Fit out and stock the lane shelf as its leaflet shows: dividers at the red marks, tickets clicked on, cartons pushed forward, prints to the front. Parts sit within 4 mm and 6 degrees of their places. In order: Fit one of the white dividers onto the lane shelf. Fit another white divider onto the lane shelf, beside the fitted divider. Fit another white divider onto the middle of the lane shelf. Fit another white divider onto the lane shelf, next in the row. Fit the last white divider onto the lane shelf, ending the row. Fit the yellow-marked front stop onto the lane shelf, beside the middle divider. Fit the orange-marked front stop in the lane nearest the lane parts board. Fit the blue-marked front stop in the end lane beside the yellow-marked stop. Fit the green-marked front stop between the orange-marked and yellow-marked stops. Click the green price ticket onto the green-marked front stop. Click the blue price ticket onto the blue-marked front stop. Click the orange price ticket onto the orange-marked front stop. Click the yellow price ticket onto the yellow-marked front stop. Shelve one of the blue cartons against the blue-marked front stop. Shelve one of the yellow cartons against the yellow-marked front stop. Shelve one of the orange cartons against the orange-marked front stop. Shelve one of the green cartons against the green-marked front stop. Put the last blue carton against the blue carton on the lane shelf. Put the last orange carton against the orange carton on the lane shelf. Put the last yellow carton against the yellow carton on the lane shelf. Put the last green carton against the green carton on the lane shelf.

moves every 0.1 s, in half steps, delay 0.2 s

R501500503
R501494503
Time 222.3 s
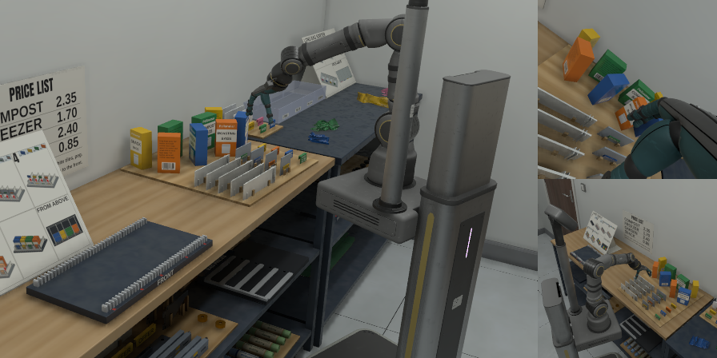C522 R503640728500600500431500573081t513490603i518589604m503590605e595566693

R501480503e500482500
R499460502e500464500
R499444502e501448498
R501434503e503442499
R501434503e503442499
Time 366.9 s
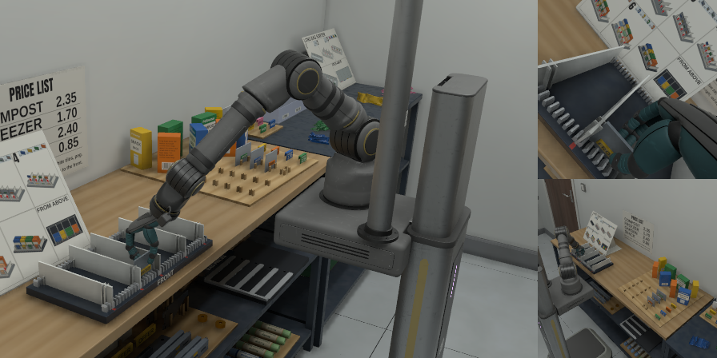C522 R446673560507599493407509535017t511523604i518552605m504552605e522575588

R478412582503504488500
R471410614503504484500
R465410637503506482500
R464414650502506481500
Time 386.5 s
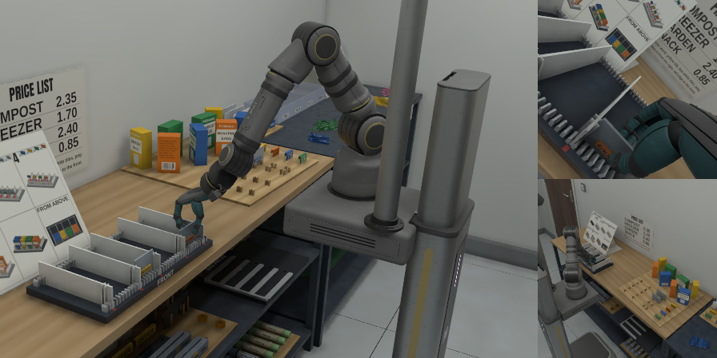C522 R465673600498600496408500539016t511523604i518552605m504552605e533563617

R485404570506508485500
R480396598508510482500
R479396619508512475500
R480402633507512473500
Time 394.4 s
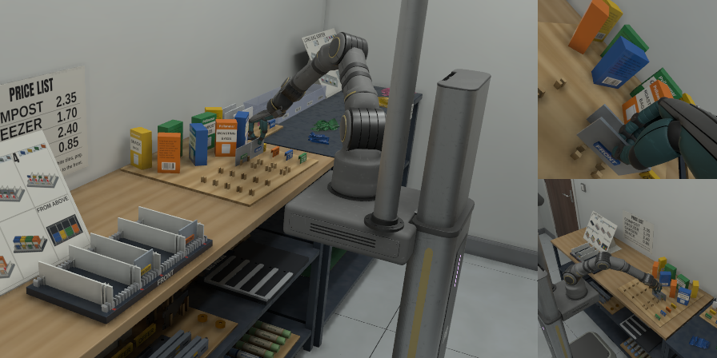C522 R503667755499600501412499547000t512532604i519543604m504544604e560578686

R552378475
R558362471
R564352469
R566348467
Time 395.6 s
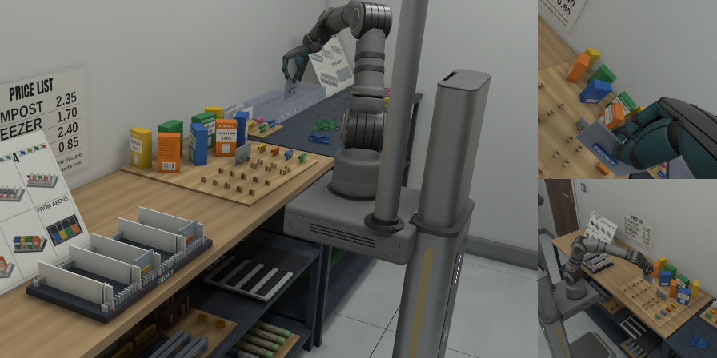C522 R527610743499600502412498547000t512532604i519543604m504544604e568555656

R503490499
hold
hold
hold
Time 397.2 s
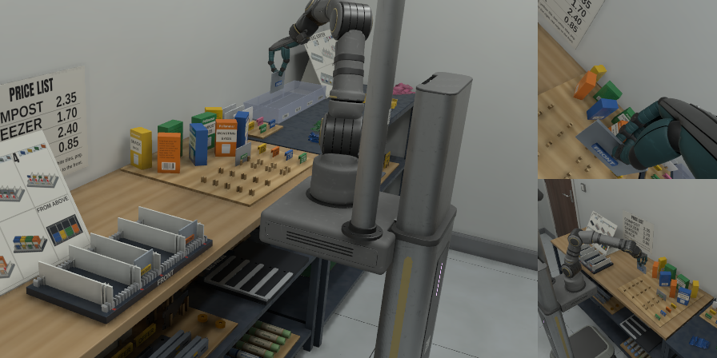C522 R514605729499600501412499547000t512532604i519543604m504544604e553555642

hold
R483500495496500498500
R461500485492500499500
R426502470486498496500
R396504458480498496500
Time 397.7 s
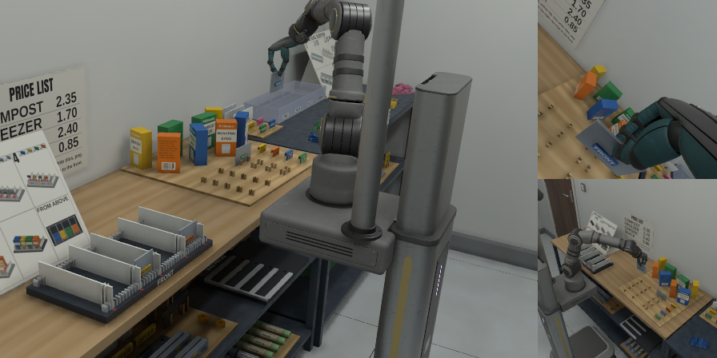C522 R513605729499600500412499547000t512532604i519543604m504544604e553555643

R371506445475498493500
R356508434473498491500
R350512425474498489500
R349518416475498487500
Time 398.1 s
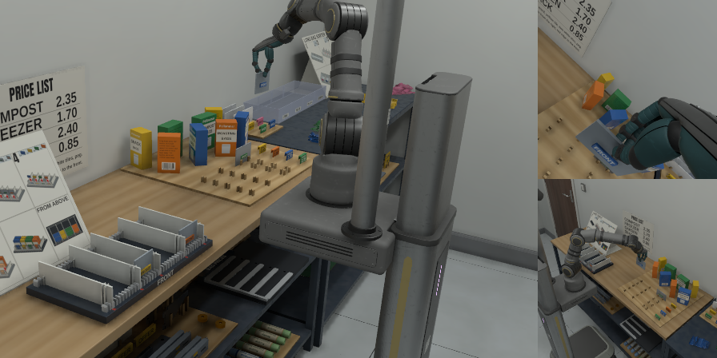C522 R498606722502599489411507545000t512532604i519543604m504544604e549556645

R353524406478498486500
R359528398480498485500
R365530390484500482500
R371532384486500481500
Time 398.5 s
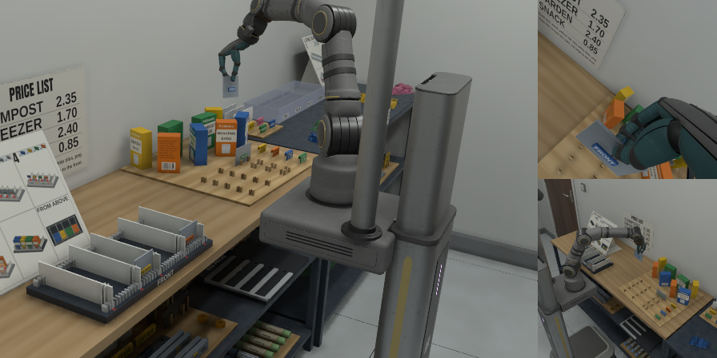C522 R475609709509597476412519543000t512532604i519543604m504544604e541558649

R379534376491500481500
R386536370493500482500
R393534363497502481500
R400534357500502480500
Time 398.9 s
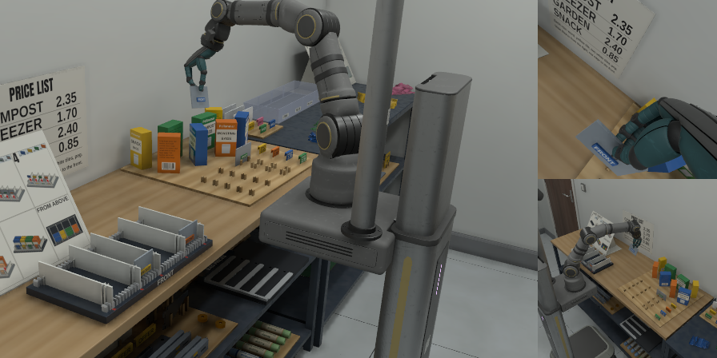C522 R455614690519593469414531541000t512532604i519543604m504544604e531561649

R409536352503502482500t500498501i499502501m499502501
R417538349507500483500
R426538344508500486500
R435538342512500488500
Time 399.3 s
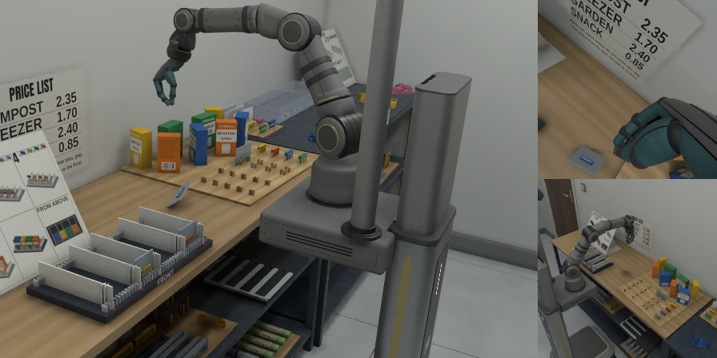C522 R440619668529591469418540541000t512534604i518543604m504542603e520564644

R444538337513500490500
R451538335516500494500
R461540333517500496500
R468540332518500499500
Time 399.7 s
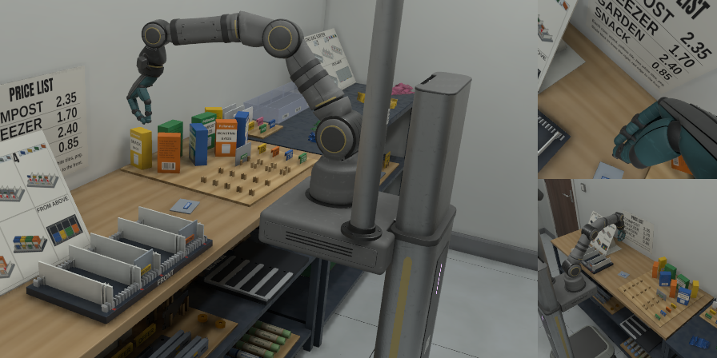C522 R430626644535590474421543544000t512533604i517544605m503543604e512567635

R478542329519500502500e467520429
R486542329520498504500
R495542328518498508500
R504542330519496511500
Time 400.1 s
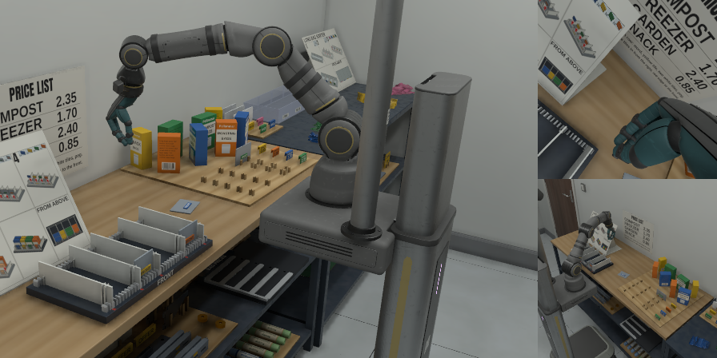C522 R424632618536592483422540548000t512533604i517544605m503543604e506571624

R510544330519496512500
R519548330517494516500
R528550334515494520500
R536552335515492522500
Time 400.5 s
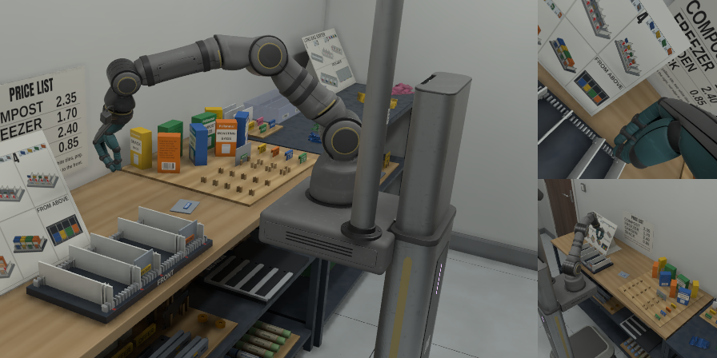C522 R424639592532595494419531550000t512533604i517544605m503544604e504574611

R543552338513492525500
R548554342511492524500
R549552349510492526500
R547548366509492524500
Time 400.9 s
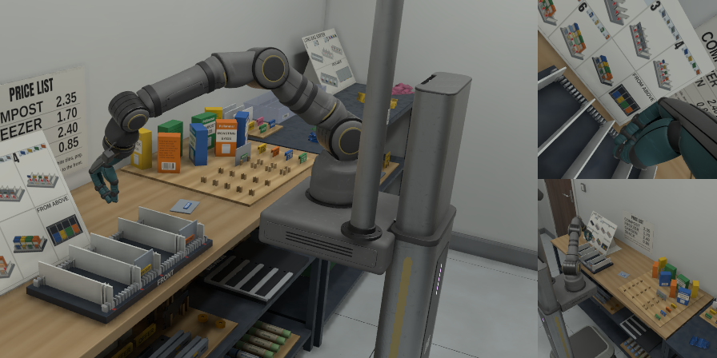C522 R429647566521598503415517549000t512533604i517544605m503544604e505578597

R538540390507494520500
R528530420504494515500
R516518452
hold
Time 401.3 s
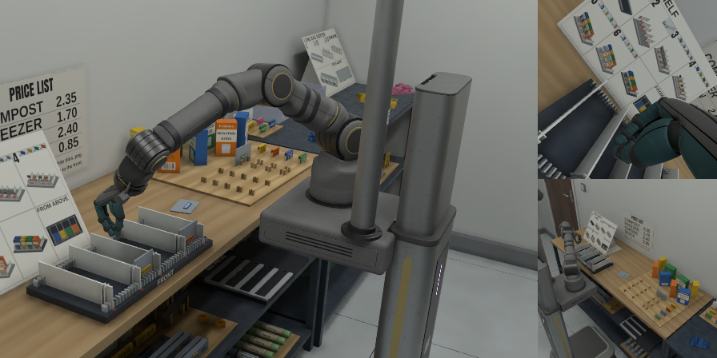C522 R435655546509599509412504547000t512533604i517544605m503544604e508584585

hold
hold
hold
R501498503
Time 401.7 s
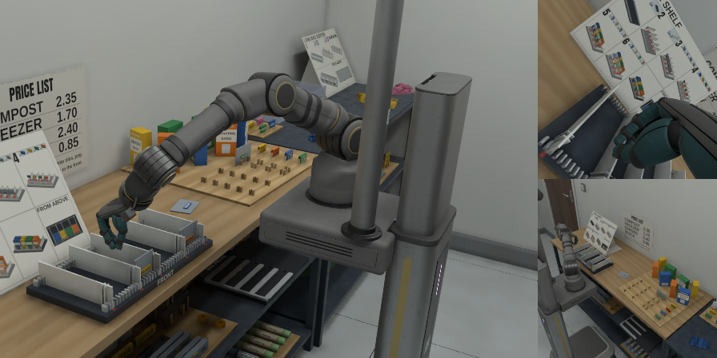C522 R436657541506599509411501545000t512533604i517544605m503544604e509586583

hold
R501498513500502500500t501494500i500508501m500508501
R502498531500506500500t501489500i500514501m500514501
R505496563499512502500t501484500i500518500m500518501
R508494597499518502500t500483500i500517500m500517501
R513494632499526502500i500512500e513432560
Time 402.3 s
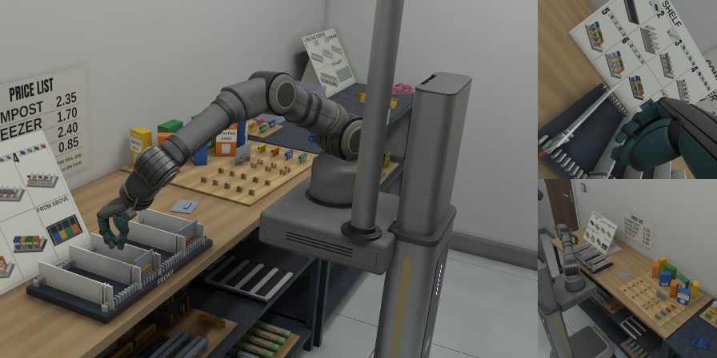C522 R437656543506599509412501547014t512526604i517553605m503553605e509583585

R514494656499530502500m500506500e518430569
R515492672499532502500
R517492677499534502500
R519492680499534502500
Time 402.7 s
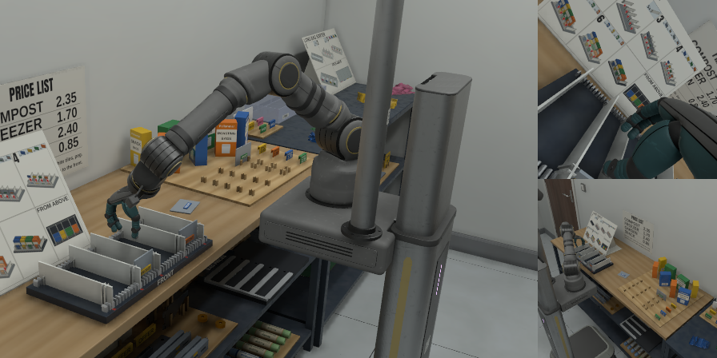C522 R438656563506600508418500558042t512512604i517567605m503567605e512572595

R519494680499536502500
R518494682499536502500
R518494682499536502500
R519492680499534502500
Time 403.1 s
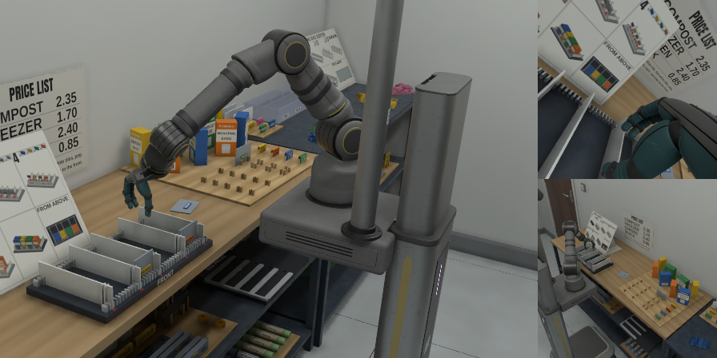C522 R441655590505600506430500571043t512511604i517568605m503567605e517564604

R519492680499534502500
R519492680499534502500
R518492682501534503500
R518494682501534503500
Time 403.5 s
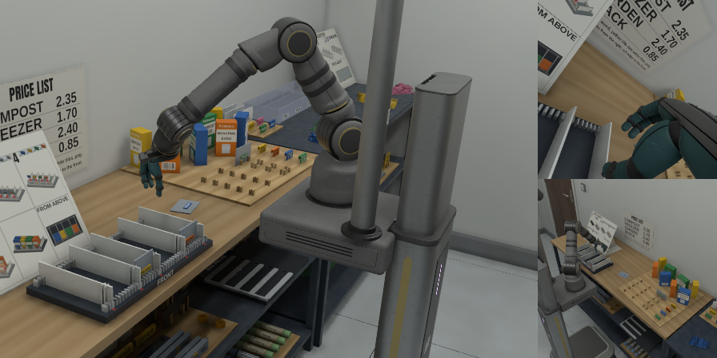C522 R444654618505600504445499583043t512511604i517568605m503567605e520560612

R519494680501534503500
R519494680499534502500
R519494680499534502500
R519494680498534504500
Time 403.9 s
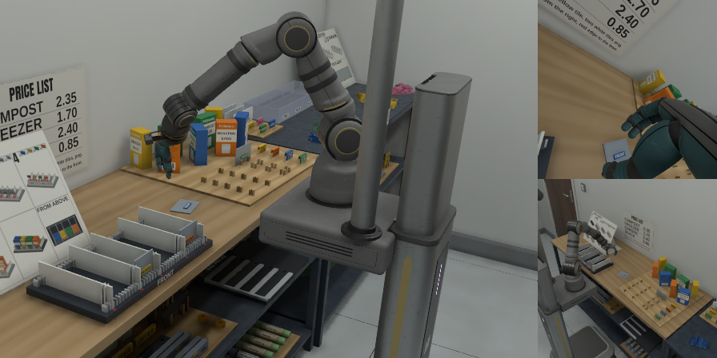C522 R446653645504600503461499592043t512511604i517568605m503567605e520560619

R519492680500534504500
R519492680500534504500
R519492680501534503500
R519494680501534503500
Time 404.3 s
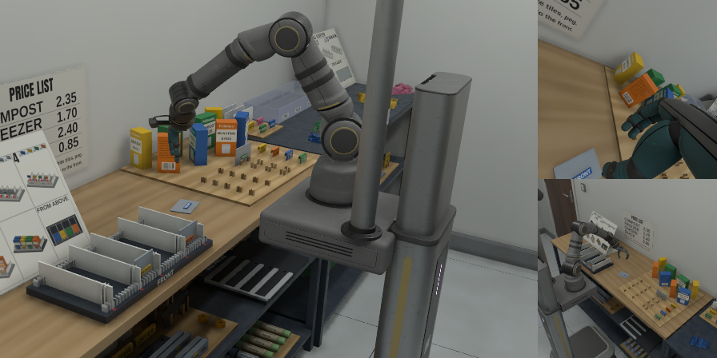C522 R449652673503600502478499598043t512511604i517568605m503567605e517562626

R519494680501534503500
R519494680500534504500
R519494680500534504500
R518494675498534504500
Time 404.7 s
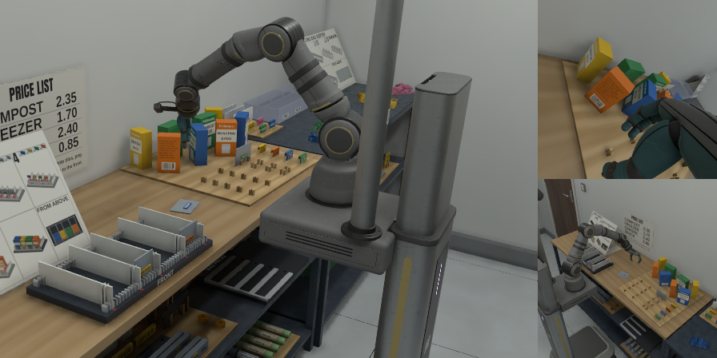C522 R452651701503600501497499600043t512511604i517568605m503567605e511569637

R517494664498532504500
R514496639500526504500
R513496608501520503500
R509498571501512503500
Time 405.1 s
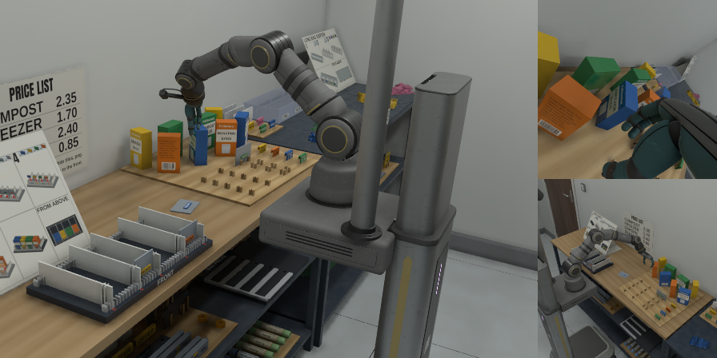C522 R455650727501600500515500599043t512511604i517568605m503567605e507581651

R504498541
hold
hold
hold
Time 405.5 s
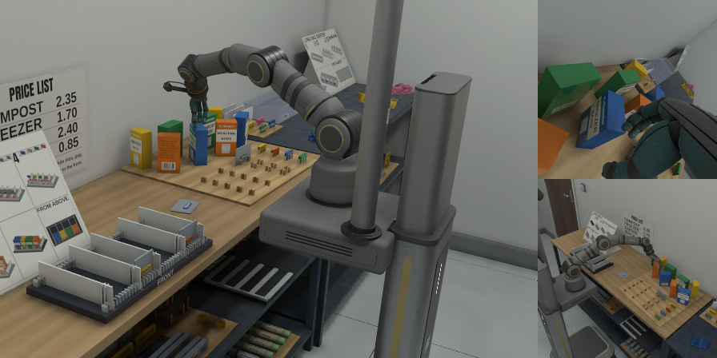C522 R456650739500600500521500598043t512511604i517568605m503567605e507588657

hold
hold
B499503500
B495510500
B490521500
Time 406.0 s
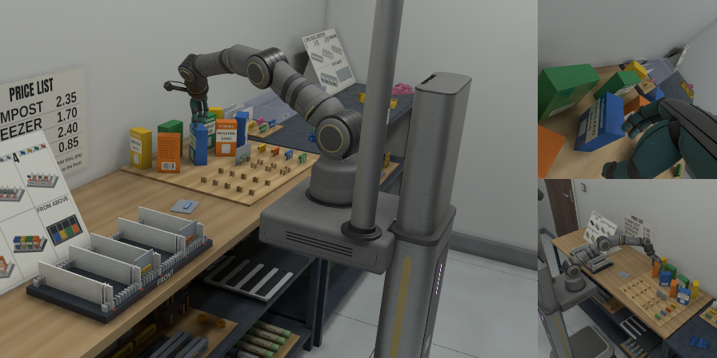C522 R456650739500600500522500598043t512511604i517568605m503567605e507588657

B484532500
B479542501
B475550501
B473556500
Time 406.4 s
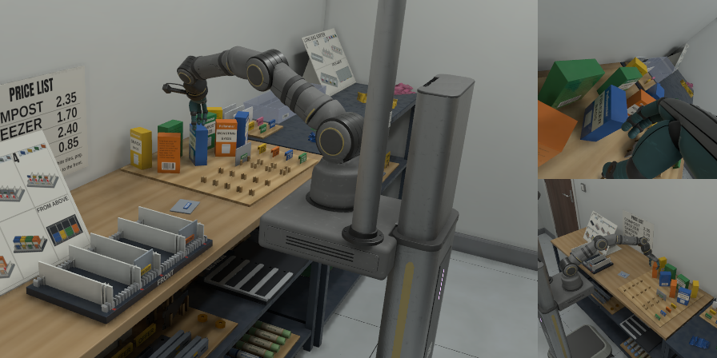C522 R456650728500600500522500598043t512511604i517568605m503567605e507588643

B472559500
B471559501
B472558501
B473554500
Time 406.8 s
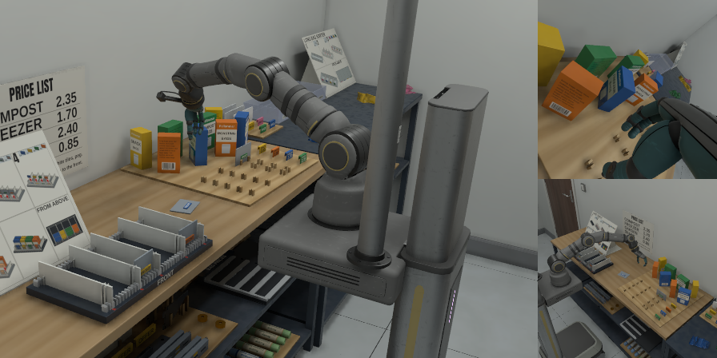C522 R456650701500600500521500598043t512511604i517568605m503567605e507588616

B476548500
B480540500
B485531500
B491520500
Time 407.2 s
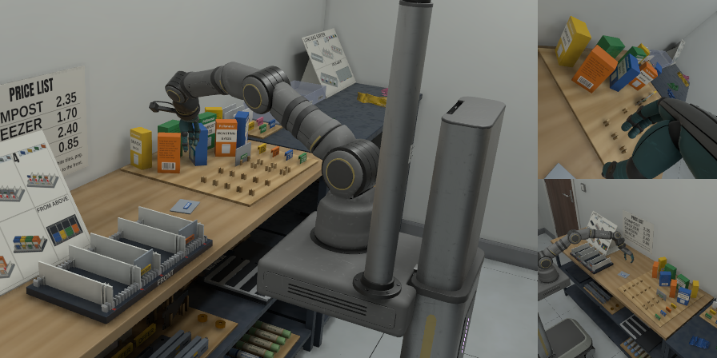C522 R456650676500600500521500598043t512511604i517568605m503567605e507588593

hold
hold
hold
hold
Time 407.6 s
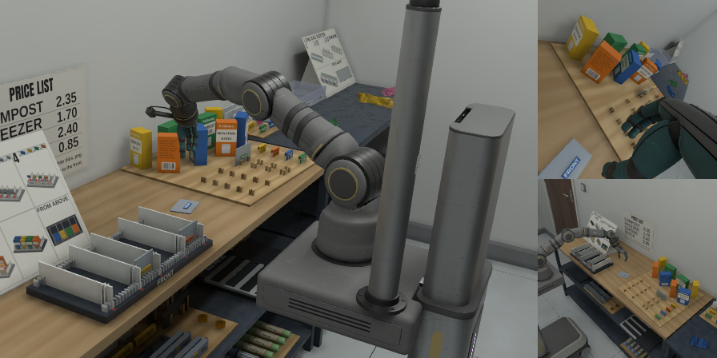C522 R456650669500600500521500598043t512511604i517568605m503567605e507588588

hold
R500502500
R502514501e500514500
R502530501e500530500
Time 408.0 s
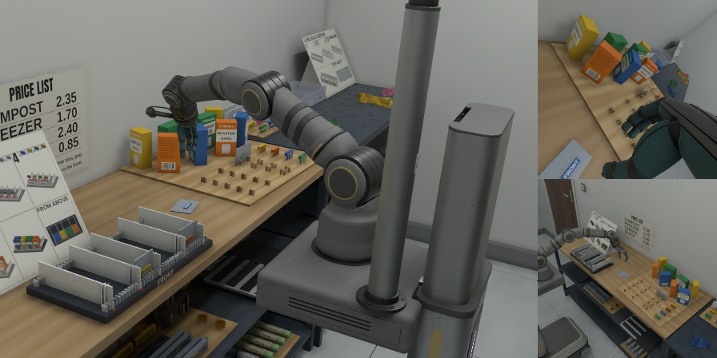C522 R456650669500600500521500598043t512511604i517568605m503567605e507588588

R502548501e500548500
R500562500e499558502
R500568500e497562501
R500566500e497562501
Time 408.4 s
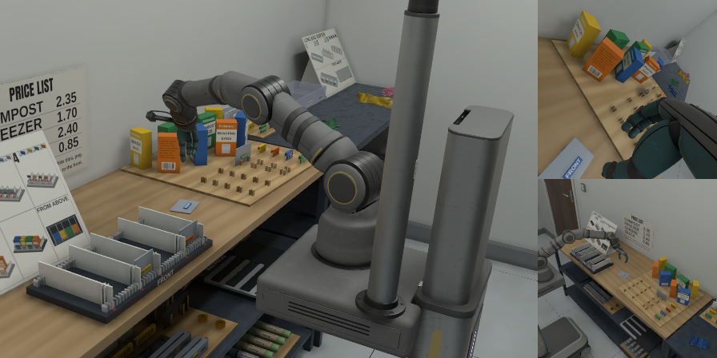C522 R456655669500600500521500598043t512511604i517568605m503567605e506594588

R500564500e498560499
R500560500e500560500
R500558500e500560500
R500558500e500560500
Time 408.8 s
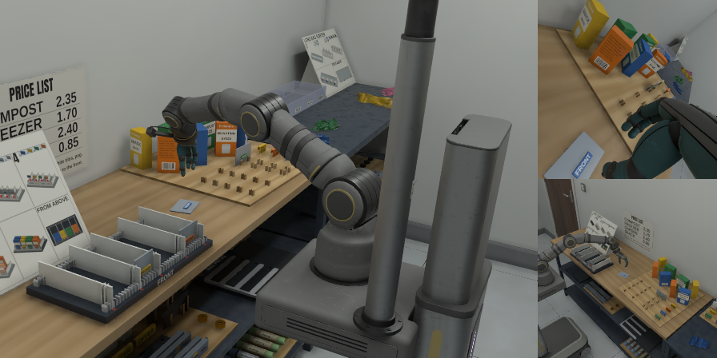C522 R456665669500600500521500598043t512511604i517568605m503567605e506603588

R500556500e500560500
R500556500e500560500
R502548501e502558501
R502534501e502542501
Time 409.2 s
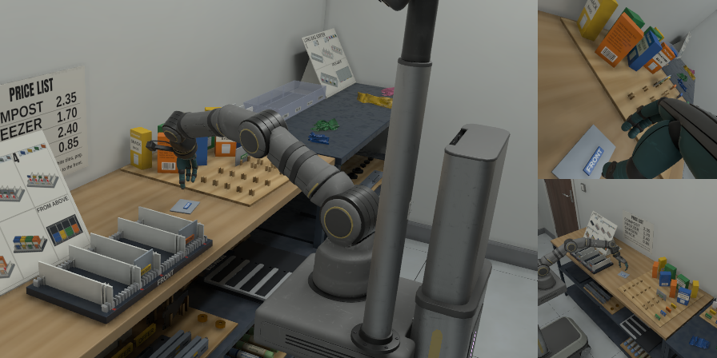C522 R456675669500600500521500598043t512511604i517568605m503567605e506613588

hold
R500506500
hold
hold
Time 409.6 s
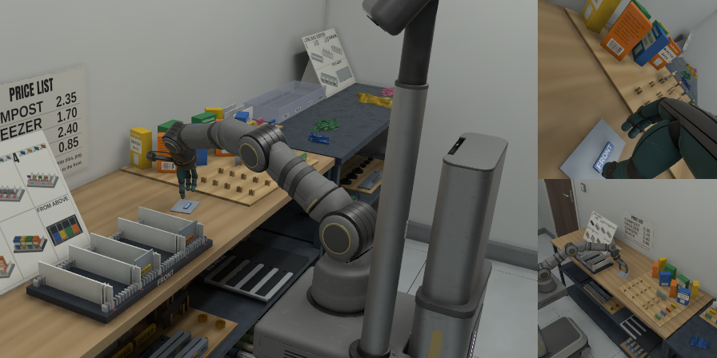C522 R456680669500600500521500598043t512511604i517568605m503567605e507618588

R502516501
R504530500503500499500
R504542500504500500500
R505546498505500498500
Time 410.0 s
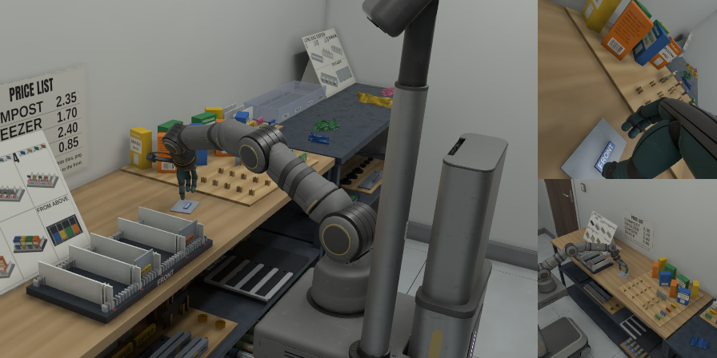C522 R456681669500600500521500598043t512511604i517568605m503567605e506618588

R503540499
R503530499
R500518500
R502510501500498500500
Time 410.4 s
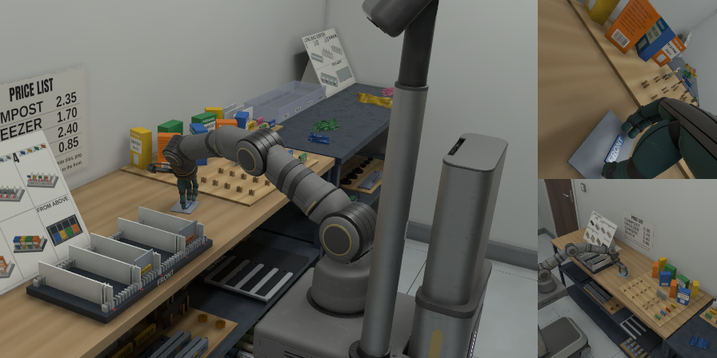C522 R456688669501600502521498598044t512511604i517568605m503567605e505620587

R502510501500488500500
R502510501500476500500t501499500
R502510501500464500500
R501510503501460498500
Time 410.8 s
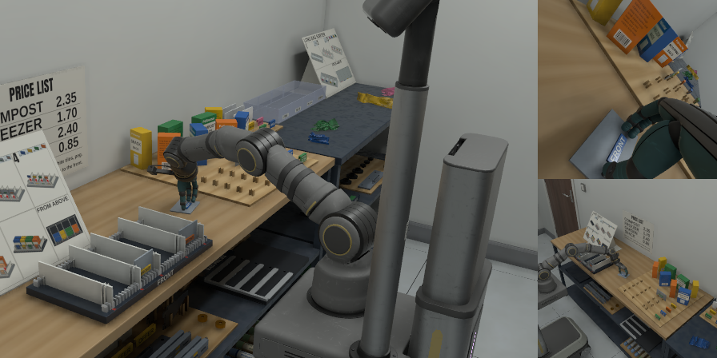C522 R456688669500600502517498599044t513511604i517568605m503567605e506618587

R501508503501456498500t498499501
R503508503501456498500
R503508503501456498500t496499501
R503510503501456498500t495500500
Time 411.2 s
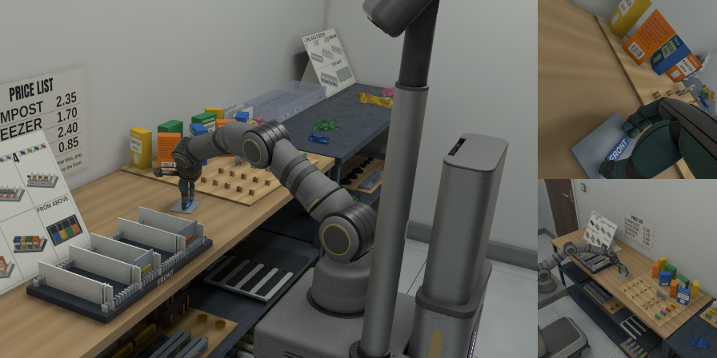C522 R456688670500600502495498600044t516511605i517568605m503567605e509614588

R501510503502456501500t495500500
R503510503502456501500t495500500
R503510503500456500500
R503510503501456498500
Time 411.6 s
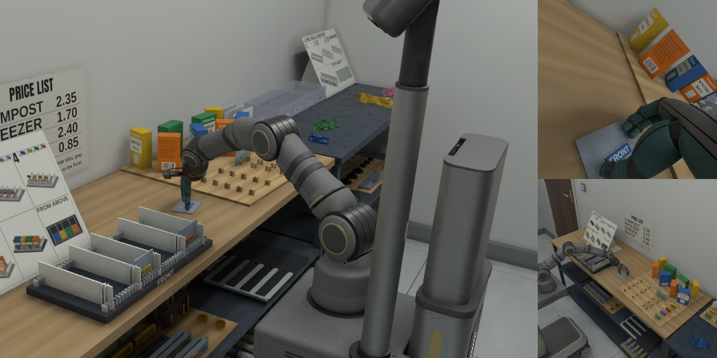C522 R456688670499600502472498596044t514510605i517568605m503567605e514611590

R501512503501456498500t496501499
R501510503502456501500
R500510504502456501500
R502510505502456501500
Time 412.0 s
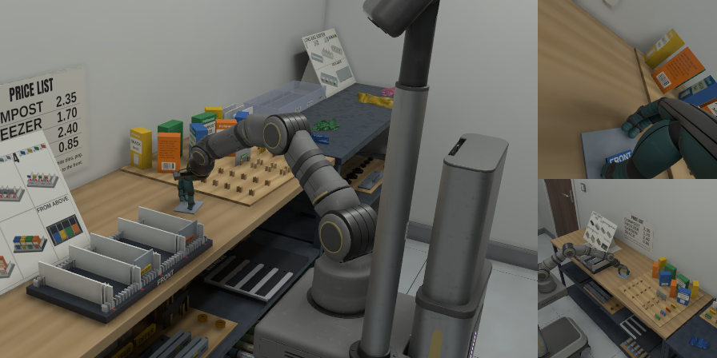C522 R456688670499600502451498587045t512510604i517568605m503567605e520610595

R502510505502456501500
R500510504502456501500
R500510504500456500500t498501501
R500510504500456500500
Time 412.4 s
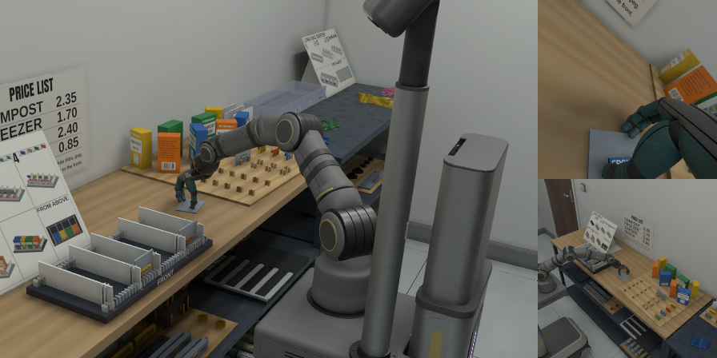C522 R456688670499600502432498574044t512511604i517568605m503567605e527612601

R506510502499456502500
R512510498501454503500t499501500
R518510494501454503500
R521510492501454503500
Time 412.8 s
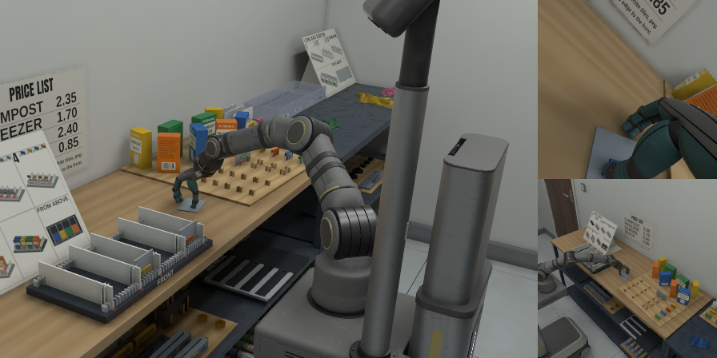C522 R456688670499600501417499556043t513512605i517568605m503567605e534616606

R524510489501456503500
R525510487501456503500t497496501
R528508486501456503500t498495501
R529508484500456500500t498493501
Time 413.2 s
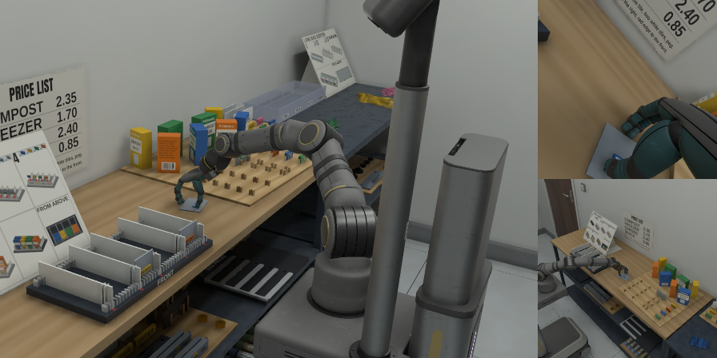C522 R459688668498600501406498535039t512516604i517568605m503567605e541620610

R531510483500456500500t499492501
R532510481500456500500t500491500
R533510479499456502500t500490500
R534510477499456502500t501490500
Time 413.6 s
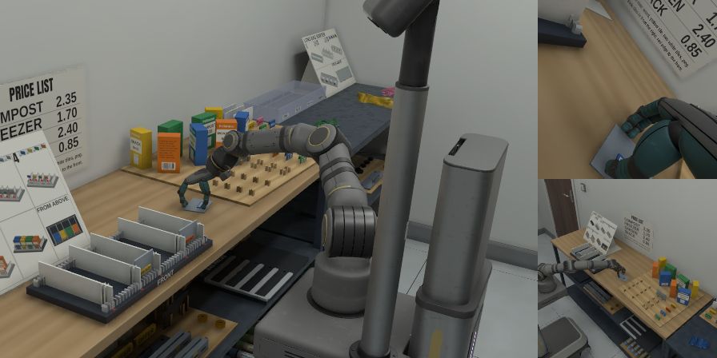C522 R463688665498600501401498513040t511515605i517568605m503567605e546623612

R535510478499456502500
R536510476499454502500t502493500
R536510476497454501500t503494500e525530508
R536510476497456501500
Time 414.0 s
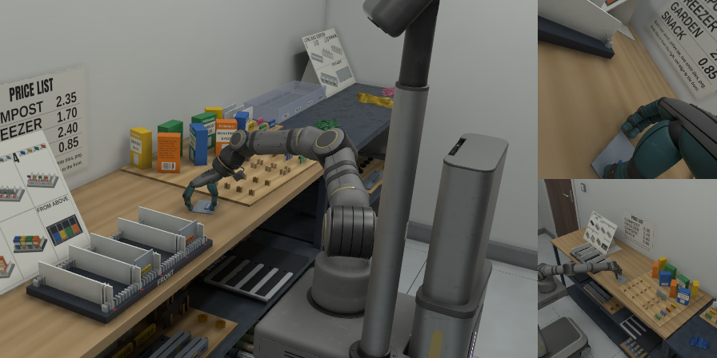C522 R468688662498600501401498490045t510510604i517568605m503567605e549626613

R536510476497456501500t504496501
R536506476500456500500t502500500i500499500
R537506475500456500500t501510500i500495500m501497500
R535506474499456497500t500511499
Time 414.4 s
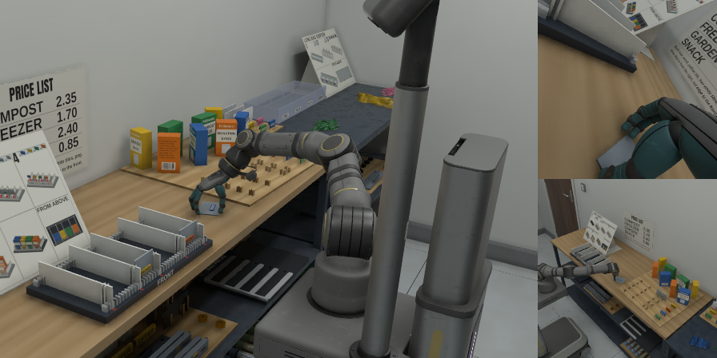C522 R473688658497600499406497467050t513505605i517568605m503568605e552629615

R534506476499456497500
R532504477498456499500t500507500
R532502477498456499500t501496501i500504500m500502501
R530502476498456499500t501493501
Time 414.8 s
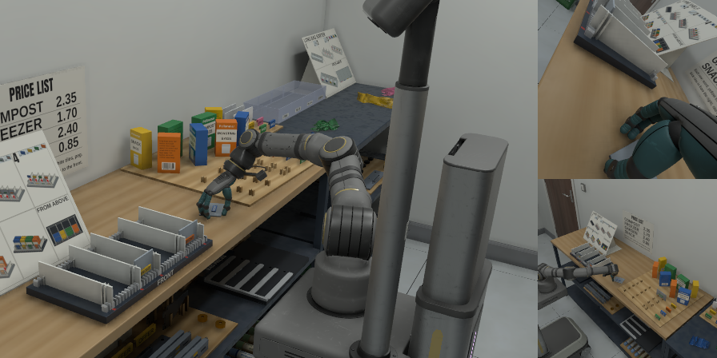C522 R479689655498600499416498446035t512517604i517563605m504565605e553631615

R529502478500456500500t501491501
R528502480500456500500t501492500i500502500
R525502482500456500500t502494500
R522502483498456499500
